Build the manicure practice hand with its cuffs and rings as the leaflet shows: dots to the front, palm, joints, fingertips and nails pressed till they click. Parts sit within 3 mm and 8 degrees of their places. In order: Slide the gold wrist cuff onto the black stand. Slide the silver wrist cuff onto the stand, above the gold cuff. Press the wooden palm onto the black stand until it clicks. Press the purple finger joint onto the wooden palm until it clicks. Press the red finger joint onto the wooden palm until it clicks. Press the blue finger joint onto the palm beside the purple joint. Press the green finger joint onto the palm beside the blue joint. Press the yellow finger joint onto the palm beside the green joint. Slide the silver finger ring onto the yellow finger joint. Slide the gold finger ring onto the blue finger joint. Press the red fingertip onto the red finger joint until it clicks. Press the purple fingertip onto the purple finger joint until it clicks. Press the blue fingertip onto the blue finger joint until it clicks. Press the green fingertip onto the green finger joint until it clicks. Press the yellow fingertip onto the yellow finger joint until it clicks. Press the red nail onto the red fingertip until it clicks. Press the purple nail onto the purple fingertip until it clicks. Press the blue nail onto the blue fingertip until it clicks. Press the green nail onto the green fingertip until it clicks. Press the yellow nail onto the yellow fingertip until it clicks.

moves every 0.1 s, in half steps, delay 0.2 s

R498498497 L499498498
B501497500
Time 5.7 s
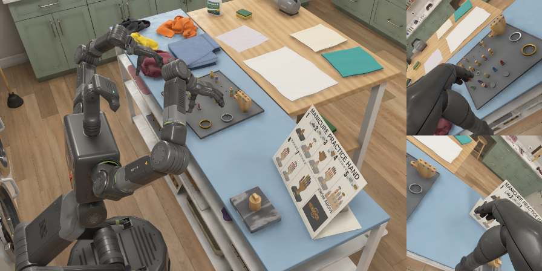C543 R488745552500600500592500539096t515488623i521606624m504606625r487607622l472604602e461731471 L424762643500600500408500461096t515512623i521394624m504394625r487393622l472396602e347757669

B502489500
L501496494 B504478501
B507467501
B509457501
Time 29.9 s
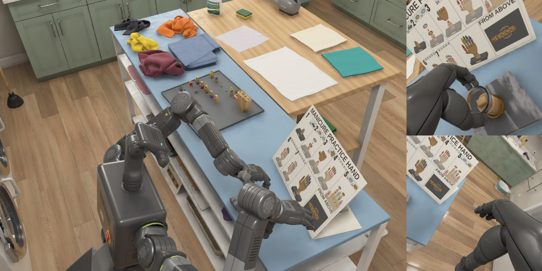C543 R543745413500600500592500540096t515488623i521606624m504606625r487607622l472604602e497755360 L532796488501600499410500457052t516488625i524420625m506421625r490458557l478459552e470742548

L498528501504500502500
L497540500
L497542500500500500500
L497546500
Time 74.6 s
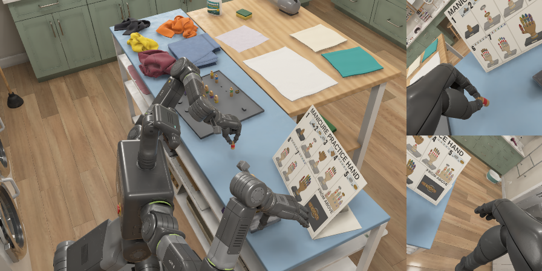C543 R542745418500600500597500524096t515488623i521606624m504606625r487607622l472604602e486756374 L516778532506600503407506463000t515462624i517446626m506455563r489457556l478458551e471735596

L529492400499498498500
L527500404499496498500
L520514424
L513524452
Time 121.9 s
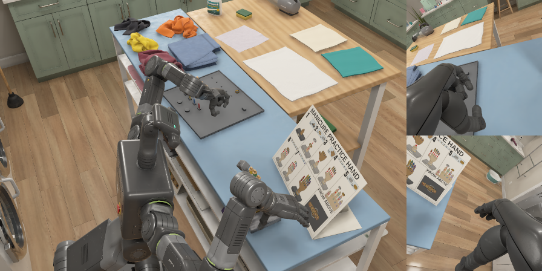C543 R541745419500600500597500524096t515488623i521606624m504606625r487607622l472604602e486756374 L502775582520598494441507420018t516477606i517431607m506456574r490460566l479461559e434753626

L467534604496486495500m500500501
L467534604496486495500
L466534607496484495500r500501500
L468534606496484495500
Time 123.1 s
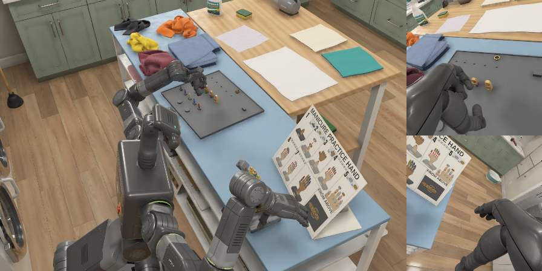C543 R541745419500600500597500524096t515488623i521606624m504606625r487607622l472604602e486756374 L482798649533594492470503405017t517476607i517430607m506456575r490460566l479461559e392795625

L470546602496484495500
L472548595497484492500
L474556584498486494500e487516490
L481558557
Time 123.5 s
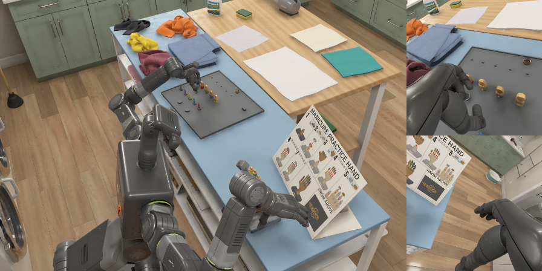C543 R541744419500600500597500524096t515488623i521606624m504606625r487607622l472604602e486756374 L476807670537592493481500402017t517476607i517430607m506456575r490460566l479461559e387798623

L490554533502496499500
L497534512
hold
L502496499500500500500
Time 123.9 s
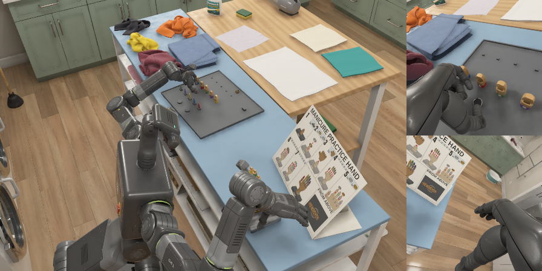C543 R541745419500600500597500524096t515488623i521606624m504606625r487607622l472604602e486756374 L473818679539592494485500401017t517476607i517430607m506456575r490460566l479461559e385800621

L500496497
L500498497500502500500
L500500497500510500500
L500504497499520498500
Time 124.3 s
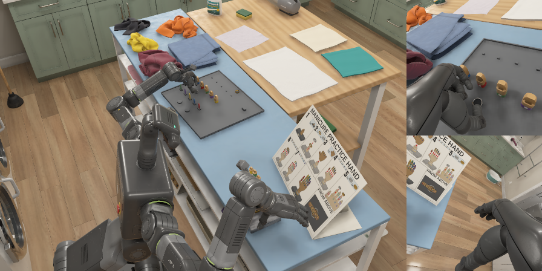C543 R541745419500600500597500524096t515488623i521606624m504606625r487607622l472604602e486756374 L473818679539592494485500401017t517476607i517430607m506456575r490460566l479461559e385800621

L500508497499524498500
L500512497500520500500
L500520497500512500500
L499524498t500497500i500502500e496510495
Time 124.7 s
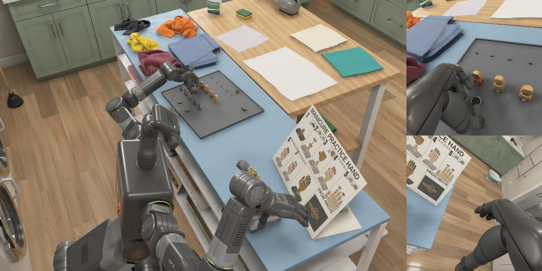C543 R541745419500600500597500524096t515488623i521606624m504606625r487607622l472604602e486756374 L474820678538592488470500404017t517476607i517430607m506456575r490460566l479461559e384801620

L499518498t500495500i500505501e499514496
L502508499e498506497
Li500505500
Li501505500
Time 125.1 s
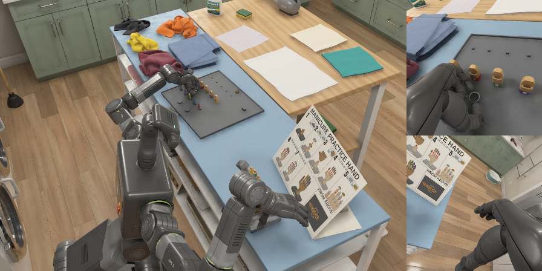C543 R541744419500600500597500524096t515488623i521606624m504606625r487607622l472604602e486756374 L474824678538592487469500405012t517472607i517434608m506456575r490460566l479461559e384802620

Lt500498500i501505500
Lt500497500i501505500
Lt500500499i500502499m500500499
Lt500498498i500504497m500500497r500499498l500500499
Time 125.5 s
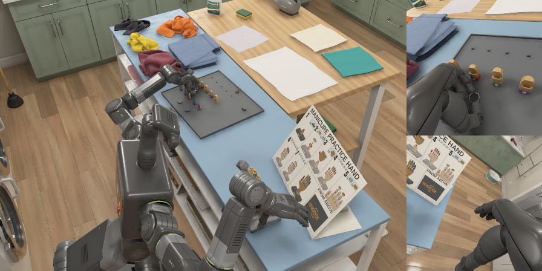C543 R541745419500600500597500524096t515488623i521606624m504606625r487607622l472604602e486756374 L474824678538592487469500405008t517471607i518438609m506456575r490460566l479461559e384802620

Lt501495497i501506496r500500497l500500497
L499496498i501505498m500500497r500500497l501500497
L500478497t500498499i501503499m500500497r500500497
L503458490t499499499m500500497r500500497l500500498
L512440466500502500500m500500497r500500497l500500498
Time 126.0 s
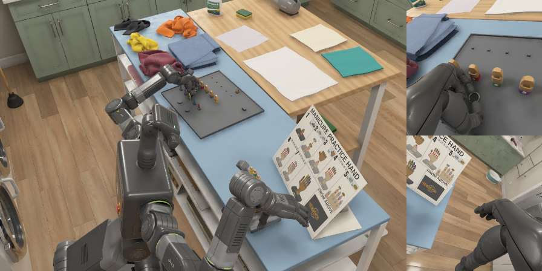C543 R541745419500600500597500524096t515488623i521606624m504606625r487607622l472604602e486756374 L473824678537592487469500405008t519470606i518438608m506456571r490460563l479461556e384802620

L518432438500506500500i500503498m500500497l500499498e506494505
L525438415500510500500r499499498e509496505
L528450402500514500500m500499498l500499499e505498504
L531462396500516500500t500498498i501504498m500499498r500499498l500499499e509494505
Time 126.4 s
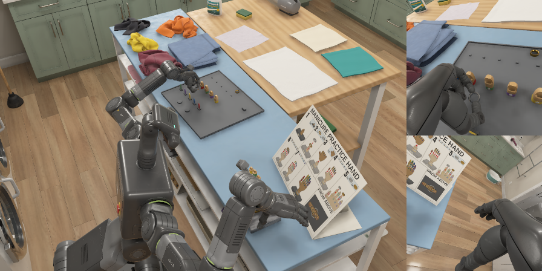C543 R541745419500600500597500524096t515488623i521606624m504606625r487607622l472604602e486756374 L476812669537592486466500406008t518470606i518438608m506456567r491460560l479460554e385800621

L533468392500516500500t500497498i501505498m500499498r500499498l500499498e510492507
L534470390500516500500m500500498e519488511
L532470394498514501500t499496498i501506497r500499498e521482514
L532470394498514501500i501507497m500500499l500499499e529476518
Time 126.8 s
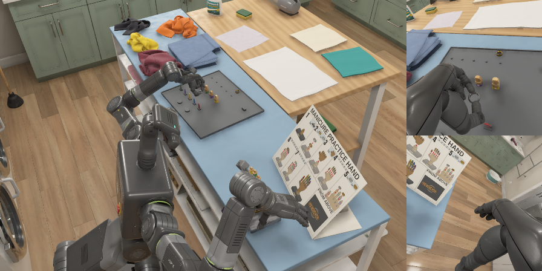C543 R541745419500600500597500524096t515488623i521606624m504606625r487607622l472604602e486756374 L483804647536592483456500410008t518470606i518438608m506455564r490459558l478459552e387799622

L533470392500514500500r500499499
L533472392500514500500
L533470392497514500500
L533470392497514500500
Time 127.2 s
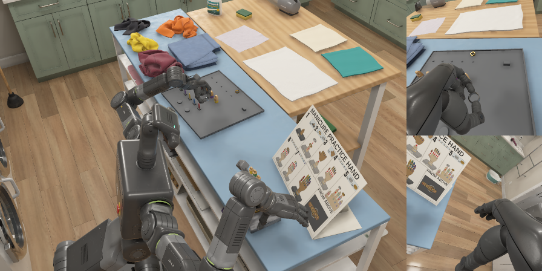C543 R541745419500600500597500524096t515488623i521606624m504606625r487607622l472604602e486756374 L490798625534592480448501415008t518470606i518438608m506455563r490458556l478458551e394793626

L531470393500514500500
L531470393500514500500
L531470393498514501500
L533470392498514501500e584422504
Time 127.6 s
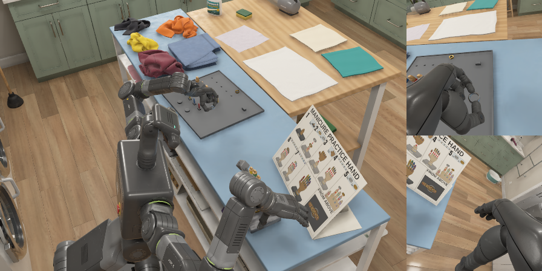C543 R541745419500600500597500524096t515488623i521606624m504606625r487607622l472604602e486756374 L496793604532592477441500419008t518470606i518438608m506455563r490458556l478458551e403784630

L532472394500514500500e580418496
L531470393499514498500e583414484
L531470393499514498500e587418476
L531468393499514498500e589418464
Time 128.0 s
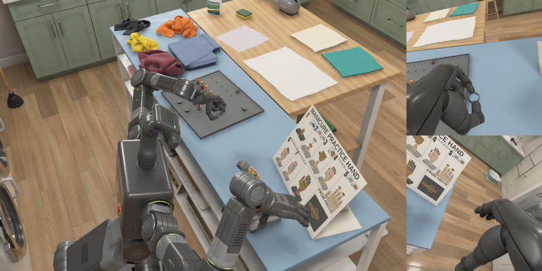C543 R541745419500600500597500524096t515488623i521606624m504606625r487607622l472604602e486756374 L503787579529592474432500426008t518470606i518438608m506455563r490458556l478458551e425763630

L531470393500514500500e585420457
L531470393498514501500
L531470393498514501500
L531470396499514498500
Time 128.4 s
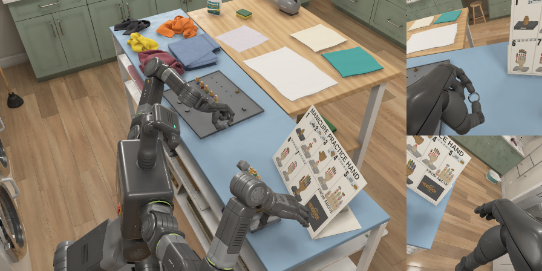C543 R541745419500600500597500524096t515488623i521606624m504606625r487607622l472604602e486756374 L510780556526592471425500433008t518470606i518438608m506455563r490458556l478458551e443746620

L529470394499514498500e571446428
L528470395499514498500e563450424
L529470394499514498500e559454419
L531472396499514498500
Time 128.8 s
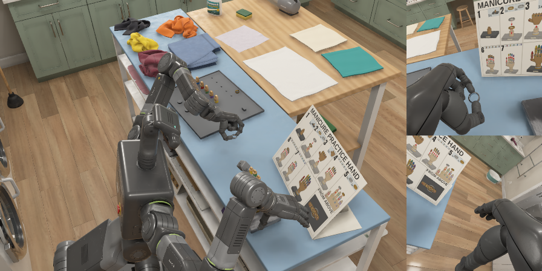C543 R542745418500600500597500524096t515488623i521606624m504606625r487607622l472604602e486756374 L517775533523592468419500441008t518470606i518438608m506455563r490458556l478458551e459734605

L531472396499514498500
L529478397500516500500
L527486401499516498500e544486420
L520504421499510498500e533492434
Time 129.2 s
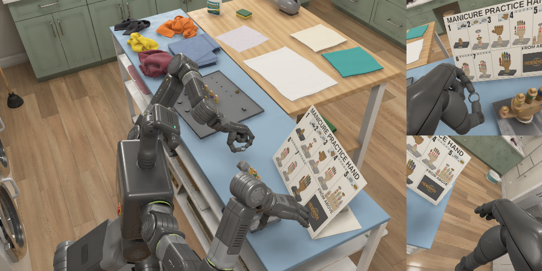C543 R541745418500600500597500524096t515488623i521606624m504606625r487607622l472604602e486756374 L524769510520592467414500450008t518470606i518438608m506455563r490458556l478458551e471728588

L512516447e525498453
L504514476
L501504494t499498498i501505498m500500499
Lt499500499i501503499m500500501
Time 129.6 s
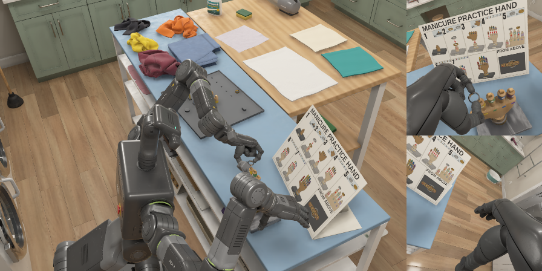C543 R542745418500600500597500524096t515488623i521606624m504606625r487607622l472604602e486755374 L528771495517592465411500455008t518470606i518438608m506455563r490458556l478458551e477727577

Lr500500501l501501501
L497500502m500500502l501501502
L497508502t500498499i501504499r500500502
L495516504
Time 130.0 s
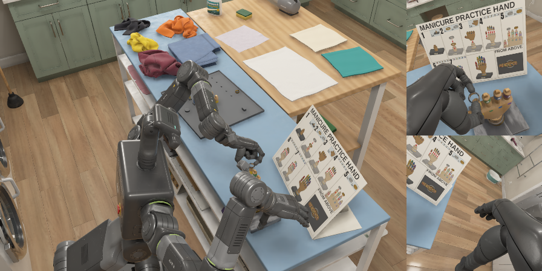C543 R541745419500600500597500524096t515488623i521606624m504606625r487607622l472604602e486756374 L529771495518592465411500455009t517470606i518438608m506455564r490458557l478459552e477727577

L495514504
hold
hold
hold
